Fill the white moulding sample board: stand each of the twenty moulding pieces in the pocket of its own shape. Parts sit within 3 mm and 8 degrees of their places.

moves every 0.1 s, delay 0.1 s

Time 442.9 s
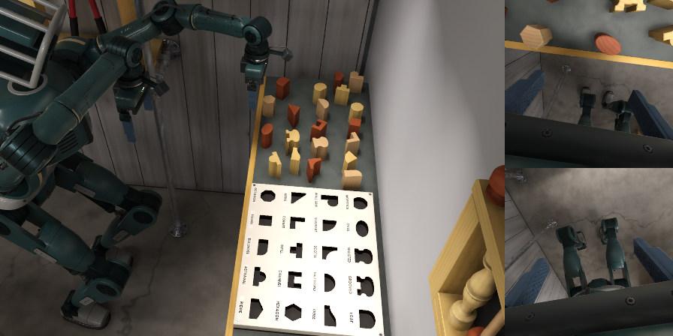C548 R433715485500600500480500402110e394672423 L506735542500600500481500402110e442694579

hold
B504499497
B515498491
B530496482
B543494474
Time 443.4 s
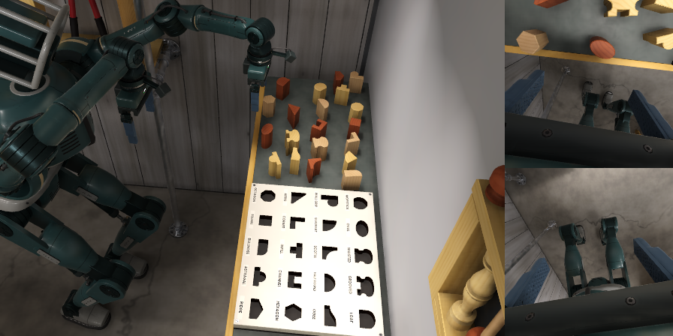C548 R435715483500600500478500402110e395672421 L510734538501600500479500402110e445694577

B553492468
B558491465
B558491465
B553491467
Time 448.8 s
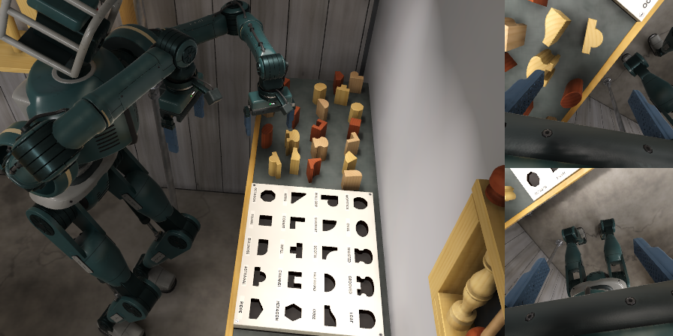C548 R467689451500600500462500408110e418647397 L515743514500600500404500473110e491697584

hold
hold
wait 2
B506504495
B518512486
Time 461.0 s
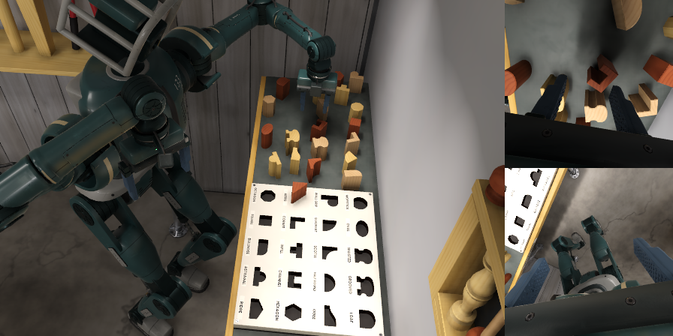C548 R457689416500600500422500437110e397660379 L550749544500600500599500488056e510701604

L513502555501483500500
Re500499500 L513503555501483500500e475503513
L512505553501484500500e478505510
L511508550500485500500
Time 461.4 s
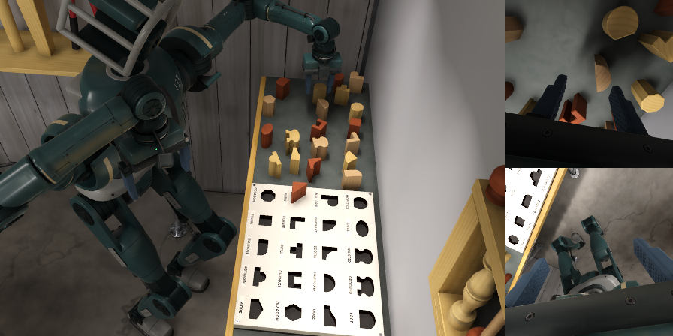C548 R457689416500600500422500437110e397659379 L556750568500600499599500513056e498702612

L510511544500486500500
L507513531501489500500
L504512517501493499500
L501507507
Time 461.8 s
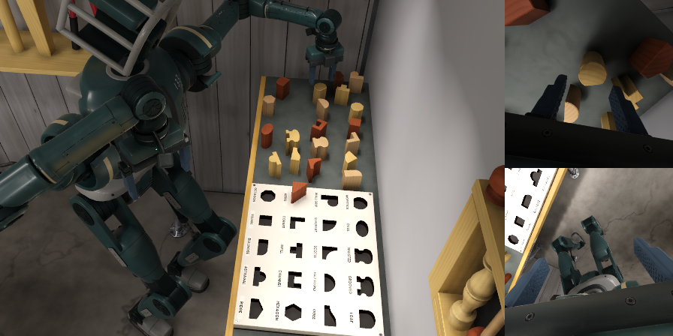C548 R457689416500600500422500437110e397659379 L560755584499600499595501531056e492702615

L500502502500499500500
hold
hold
hold
hold
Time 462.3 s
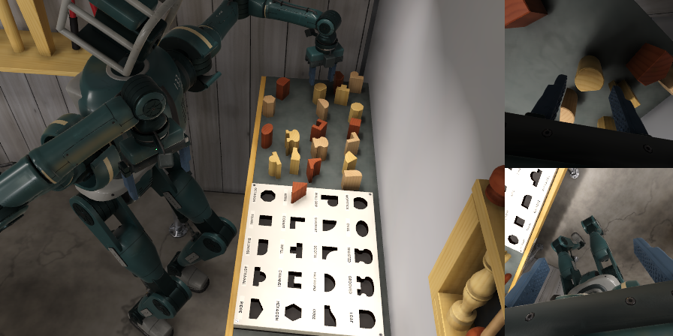C548 R457689416500600500422500437110e397659379 L560756585500600499594501533056e491702615

L500500499
hold
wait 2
L500508500
L501517500
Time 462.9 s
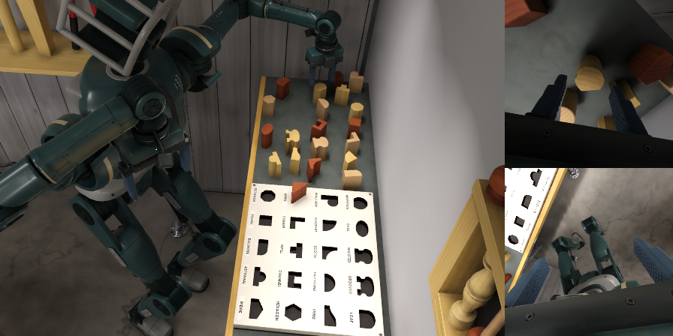C548 R457689416500600500422500437110e397659379 L560756585500600499594500533056e491702615

L501523500
L500524500
L500518500
L500511500
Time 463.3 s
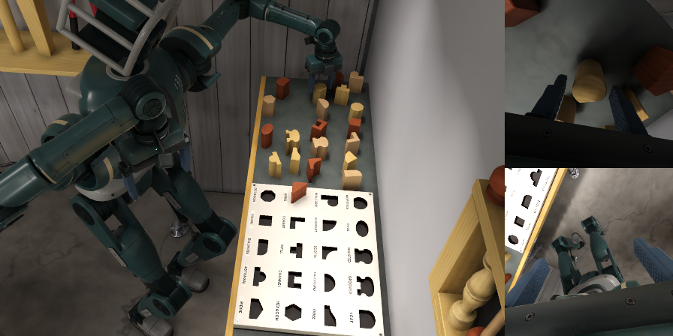C548 R457689416500600500422500437110e397659379 L560764585500600500594501533056e492702615

L500505500
hold
hold
L500500500500500500472
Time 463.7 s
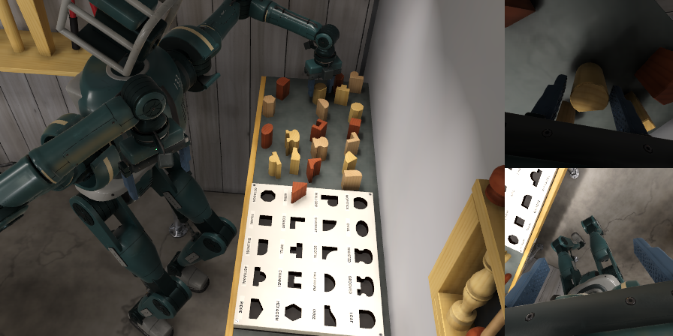C548 R457689416500600500422500437110e397659379 L560768585500600500594500533056e492702615

hold
hold
hold
L500498500
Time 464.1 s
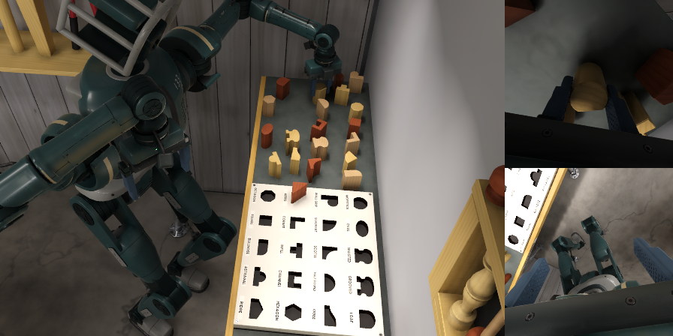C548 R457689416500600500422500437110e397659379 L560768585500600500594500533041e492702615

L500488500500502500500
L500476499500505500500
L500467496500511500500
L501463491500517500500
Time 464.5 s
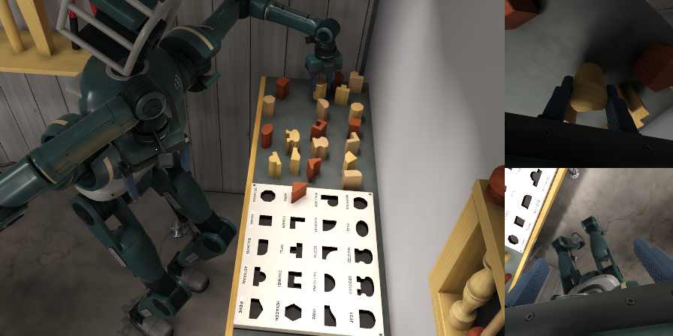C548 R457689416500600500422500437110e397659379 L560761584500600500596500528041e492702615

L503464483500520500500
L505469476500520500500
L506478469500520500500
L506486464500520500500
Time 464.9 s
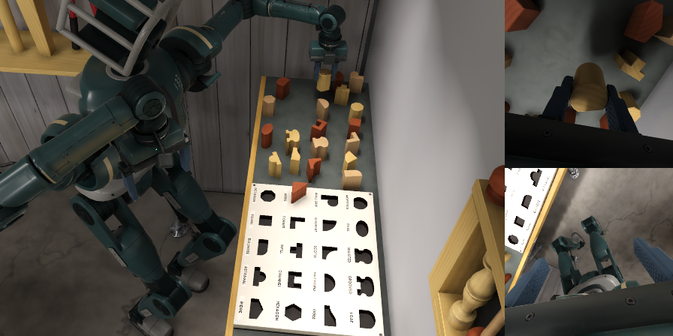C548 R457689416500600500422500437110e397659379 L561746576500600500600500499041e495701613

L506492460500520500500
L507497460500519500500
L507500459500519500500
L507501460500519500500
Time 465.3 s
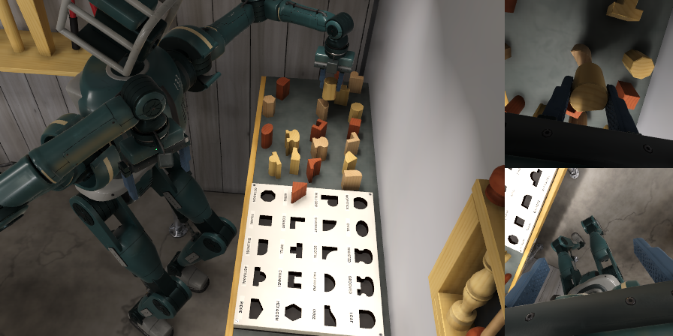C548 R457689416500600500422500437110e397659379 L564743559500600500595500469041e506701607

L507500460500520500500
L507500460499520500500e524496478
L506500460499519500500e523495477
L506500459500519500500e523495475
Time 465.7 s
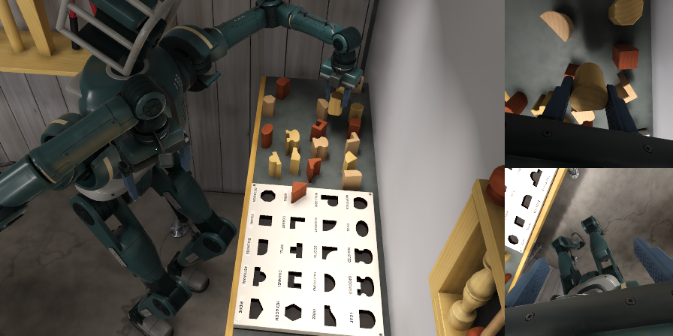C548 R457689416500600500422500437110e397659379 L567743542500600500582500443041e517700599

L507500460500520500500
L507499460500520500500
L507500460500519500500
L507500460499519499500
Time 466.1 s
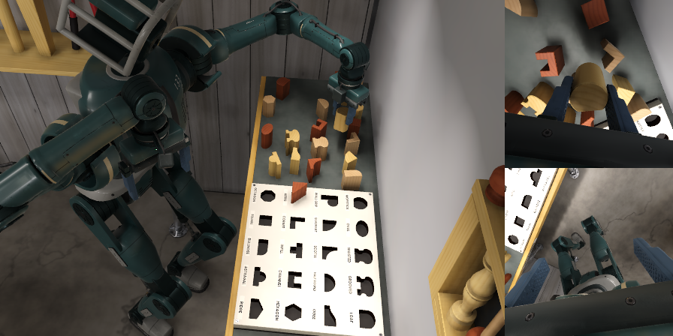C548 R457689416500600500422500437110e397659379 L570743524500600500562501421041e527698587

L507500460499520499500
L506500460500520500500
L506500460500520500500
L507500460500519500500e513494463
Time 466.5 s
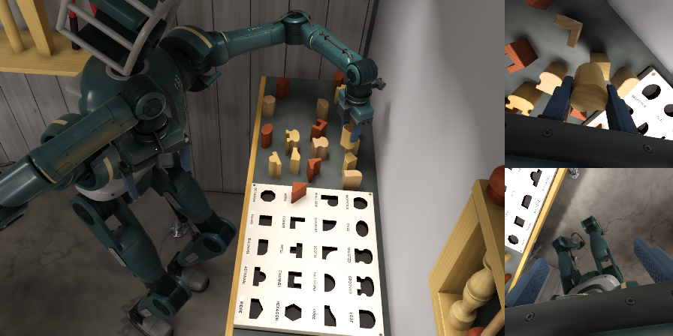C548 R457689416500600500422500437110e397659379 L572743507500600500535500407041e534698573

L507500460500519500500
L507499460500520499500
L507502460499520499500
L507506460499519500500
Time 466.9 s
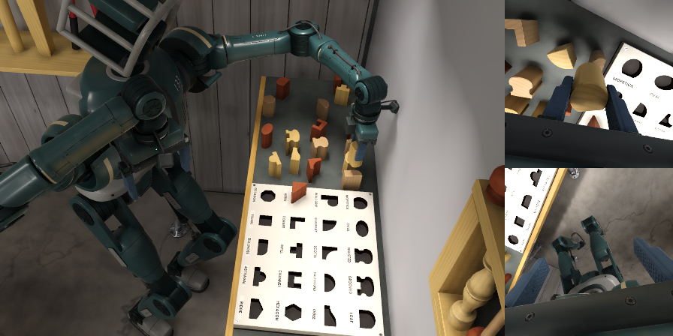C548 R457689416500600500422500437110e397660379 L575743489500600500506500400041e539696556

L506511462500519500500
L505516464500520499500
L504523471500519499500
L504527479500517500500
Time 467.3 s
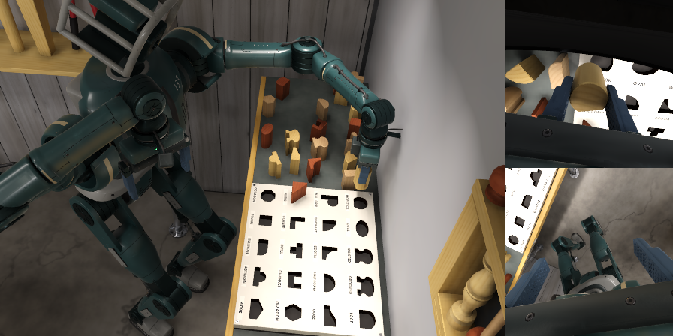C548 R457689416500600500422500437110e397660379 L578749473500600500477500403041e540698540

L502525489500514500500
L501519495499510500500
L500510499499505500500
L500503500500502500500
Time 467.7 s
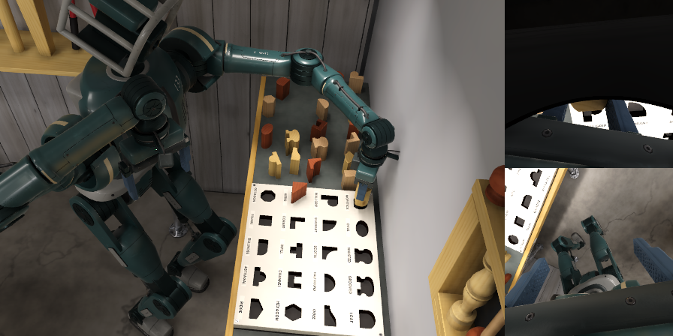C548 R457689416500600500422500437110e397660379 L579758469500600500460500408041e540703533

hold
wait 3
L500501500
L500503499
L500505500
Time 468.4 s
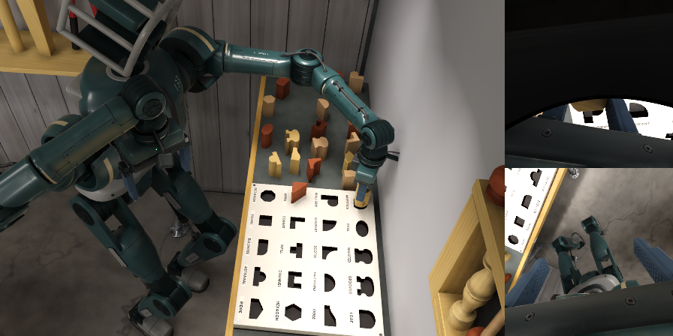C548 R457689416500600500422500437110e397660379 L579759469500600500459500409041e540704533

L500505500
L500505500
L500505500
L500506500e499499502
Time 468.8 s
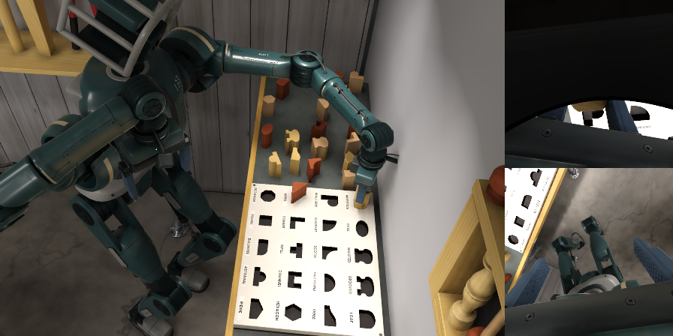C548 R457689416500600500422500437110e397660379 L579761469500600500459500409041e540705533

L500506500
L500505500
L499506500
L500506500500500500511
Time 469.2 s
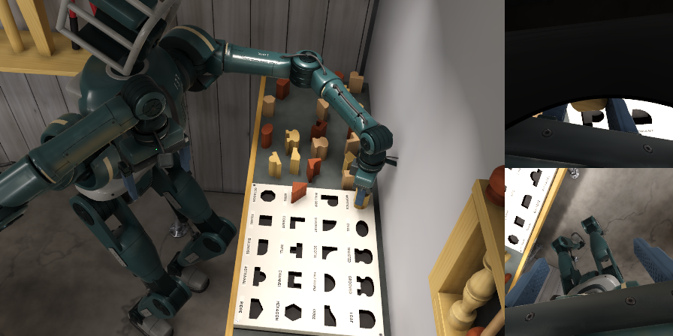C548 R457689416500600500422500437110e397659379 L579763469500600500459500409041e540705533

L500504500
hold
hold
L500500500
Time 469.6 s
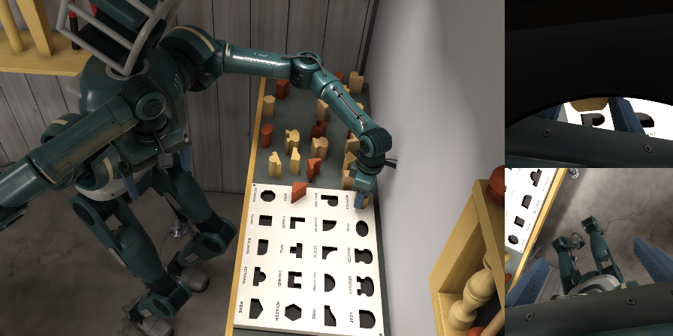C548 R457689416500600500422500437110e397659379 L579765469500600500459500409052e540706533

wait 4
L500500501
hold
hold
hold
L500492500
L500482501
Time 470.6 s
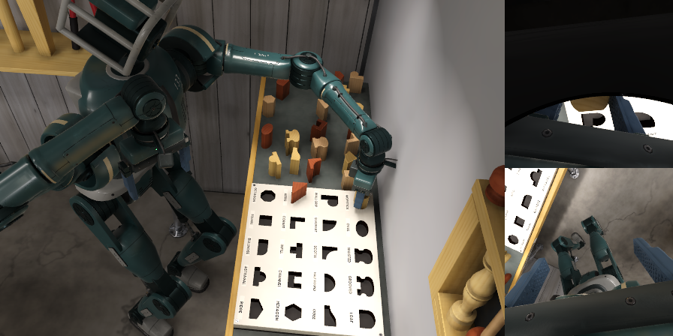C548 R457689416500600500422500437110e397659379 L579765469500600500459500409052e540706533

L500472502
L500468506
L502475524500498500500
L503487545500497500495e501492543
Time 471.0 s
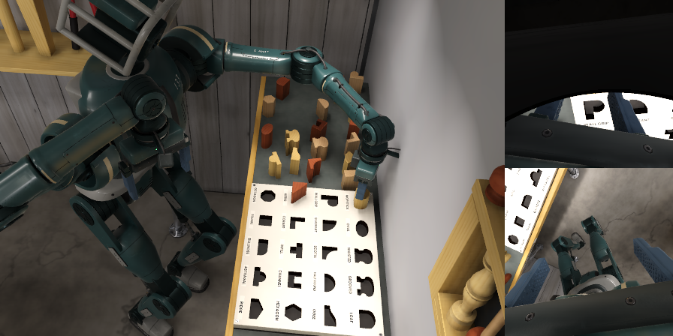C548 R457689416500600500422500437110e397659379 L578754470500600500459500409052e540702534

L504496555500497500500
L504499556500497500500
L503500555500497500500
L503501555500497500500
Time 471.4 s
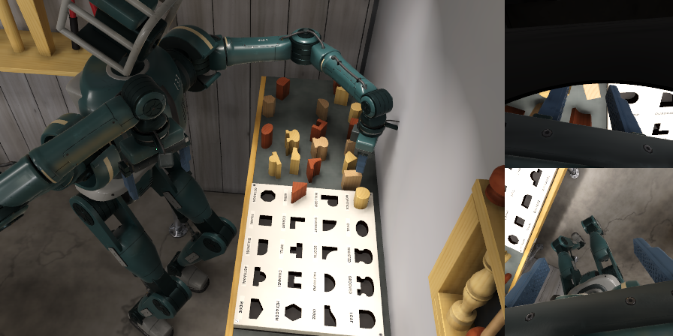C548 R457689416500600500422500437110e397659379 L580751491501600500463500407047e540700555

L504501555500497501500
L504502554501497501500e484499538
L503502554501497500500e484498536
L503503554500497500500e482500535
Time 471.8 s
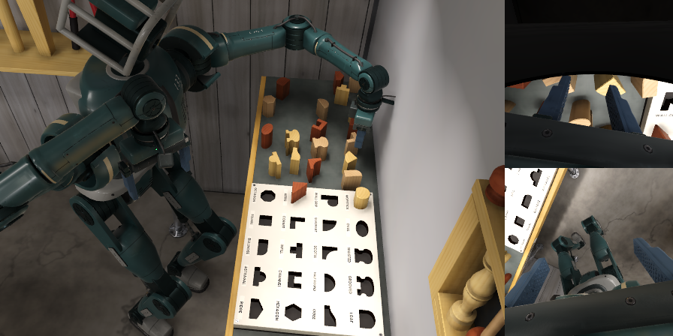C548 R457689416500600500422500437110e397659379 L582752515500600500467500405047e534701573

L504504551500497500500
R500500500 L503506544
L502507531500498500500
L501508519
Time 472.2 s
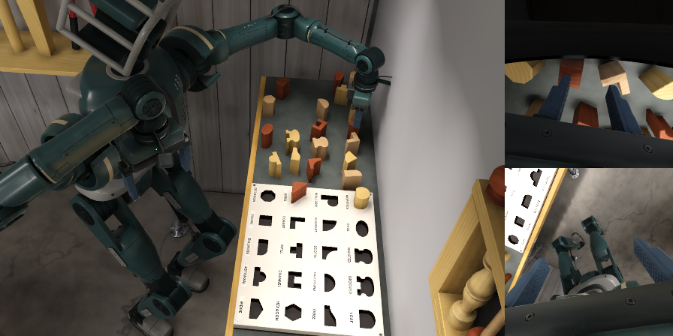C548 R457689416500600500422500437110e397659379 L583753537501600500471500404047e527701587

L501505509
hold
hold
hold
L500508500
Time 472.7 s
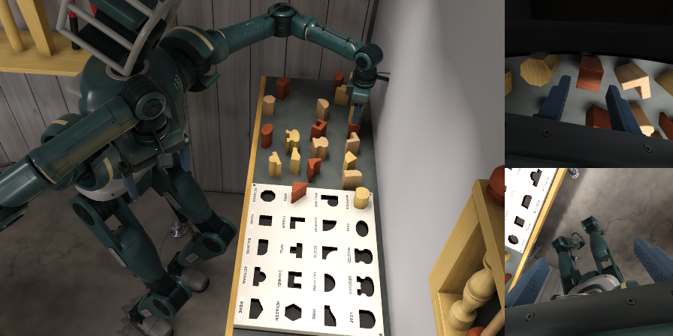C548 R457689416500600500422500437110e397659379 L584756542501600499472500404047e525702589

L500517500
L499523500
L500523499
L500518500
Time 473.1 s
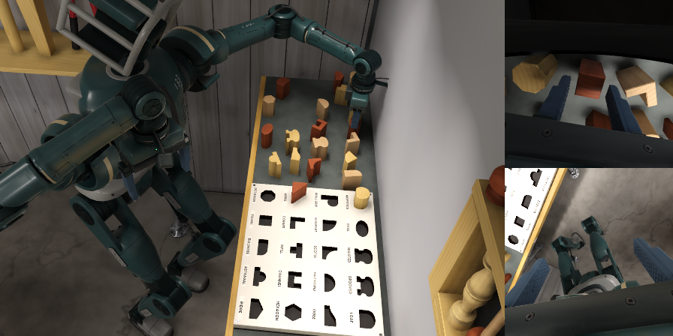C548 R457689416500600500422500437110e397659379 L584762542500600500472500404047e525703589

L500511500
L500505500
hold
hold
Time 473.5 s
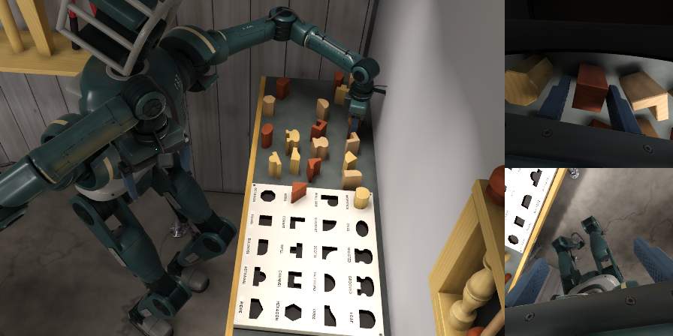C548 R457689416500600500422500437110e397659379 L584767542501600500472500404047e525705589

L500500500500500500472
hold
hold
hold
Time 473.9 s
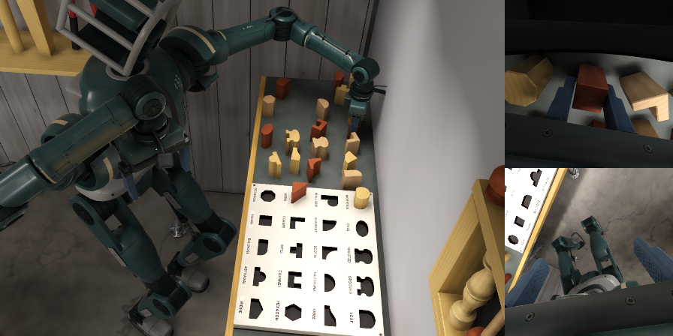C548 R457689416500600500422500437110e397659379 L584767542501600500472500404033e525705589

hold
hold
L500498500
L500489500
L499477499
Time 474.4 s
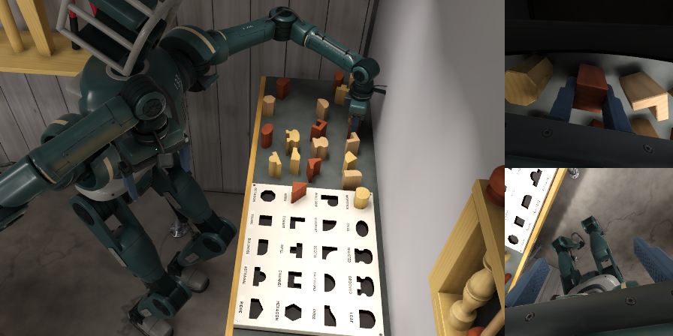C548 R457689416500600500422500437110e397659379 L584767542501600500472500404032e525705589

L497462496500499500500
Re499500500 L493452491501498500500e501486499
L486454482501498500500
L479461472500498500500
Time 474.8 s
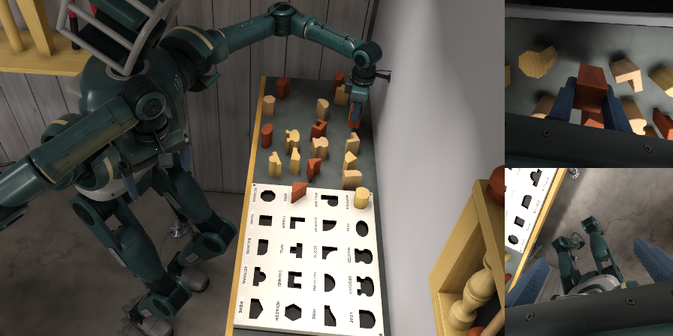C548 R457689416499600500422500437110e397659379 L581750539501600500474500403032e525701589

L472476464500498501500
L468488459500498501500
L467496457500497500500
L466499456e510497484
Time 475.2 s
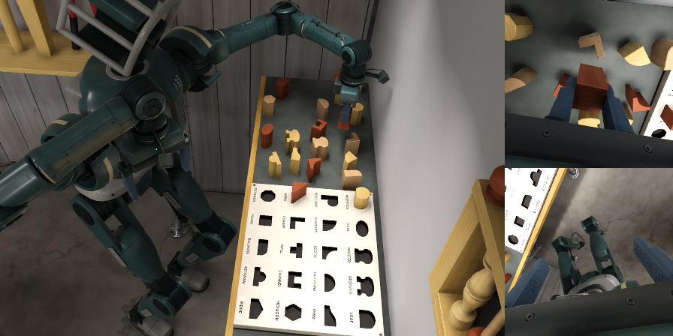C548 R457689416499600500422500437110e397659379 L569740523501600501477501403032e527698586

L466500457499498501500e511495481
L466500457499498501500e512494477
L466500457500498500500e513497474
L466500456500497500500e514498468
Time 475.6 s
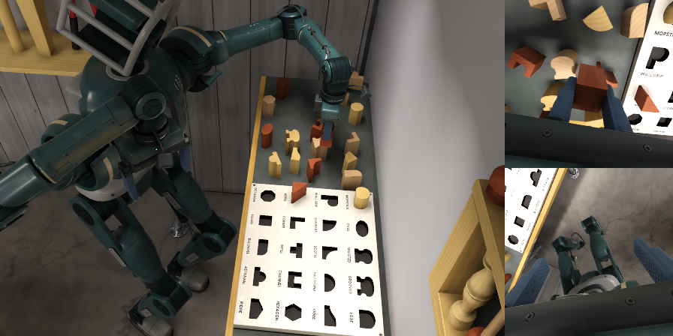C548 R457689416499600500422500437110e397659379 L554741505501600500480501402032e532696577

L466500456e513496466
L466501457499498501500
L466502457499498500500
L466503457500498500500
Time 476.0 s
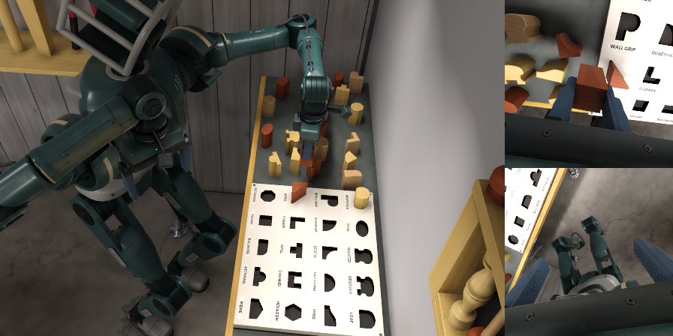C548 R457689416500600500422500437110e397659379 L539741486501600500484500401032e538695563

L466505457500498500500
L466508457500497500500
L468513458e500500453
L469518460499498500500
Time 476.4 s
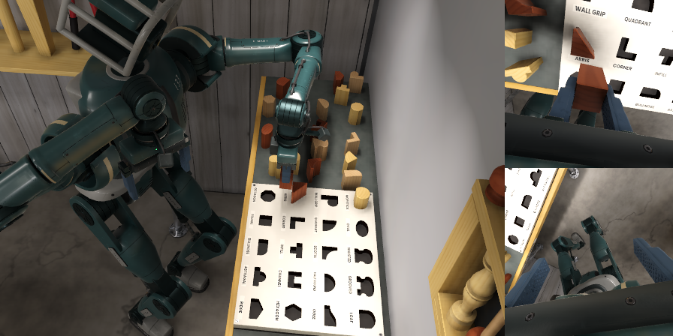C548 R457689416499600500422500437110e397659379 L524744468501600501488501401032e540695543

L473524467499498500500
L479530474500498501500
L488527484
L495521493499499500500
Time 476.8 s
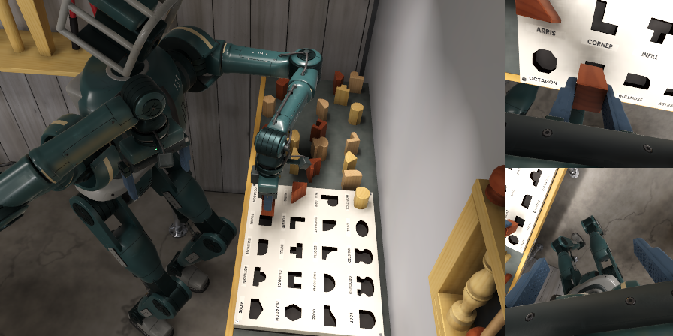C548 R457689416500600500422500437110e397659379 L514755454501600501490501400032e539699526

L498512498
hold
hold
hold
L500501501
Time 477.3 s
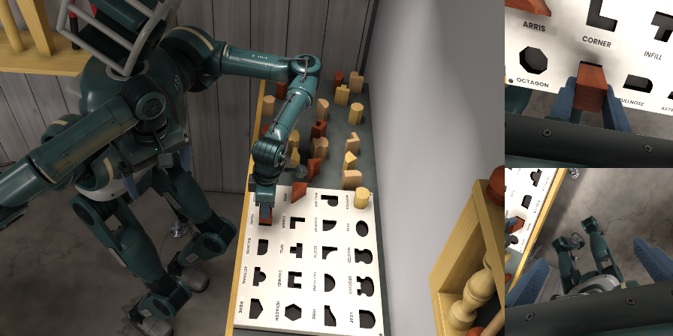C548 R457689416500600500422500437110e397659379 L513759453501600500491500400032e538702524

L500503500
L500505500
L500505500
L500506500
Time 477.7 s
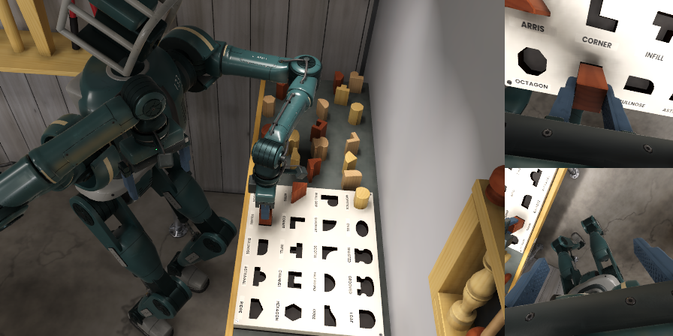C548 R457689416500600500422500437110e397659379 L513760453501600500491500400032e538703524

L500506500
L500506500
L500505500
L500505500
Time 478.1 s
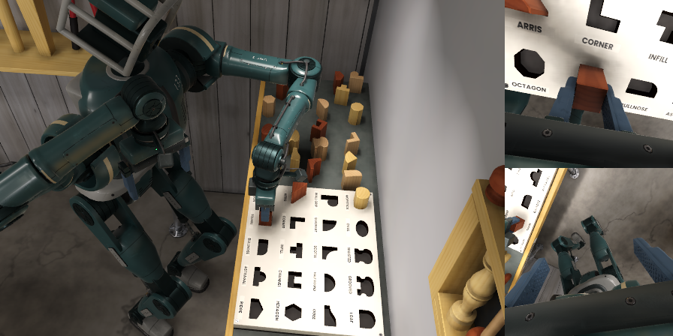C548 R457689416500600500422500437110e397659379 L513763453501600500491500400032e538704524

L500505500
L499506500500500500511
L499504500
L500502500
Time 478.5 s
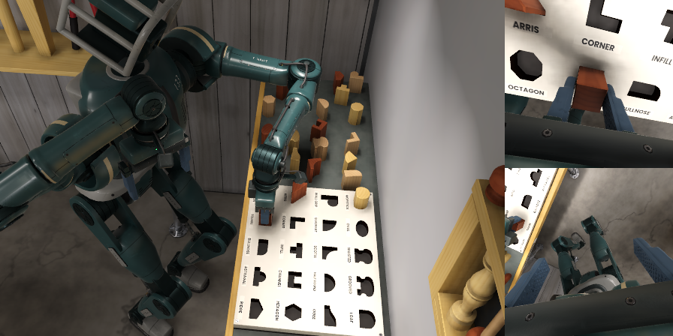C548 R457689416500600500422500437110e397659379 L513765453501600500491500400039e538705524

hold
hold
hold
L500483500
Re500499500 L501467502e501480502
